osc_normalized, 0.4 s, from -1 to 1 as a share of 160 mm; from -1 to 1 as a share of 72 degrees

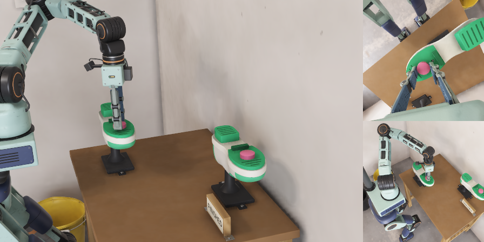R 355 -39 205, 0 0 -100, 35 94 0, 38. Camera 81 -1742 876, 25 89 -37, 96 -28 -5

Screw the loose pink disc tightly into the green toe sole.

[0.002, 0.000, 0.003, 0.000, -0.001, 0.004, 0.30]
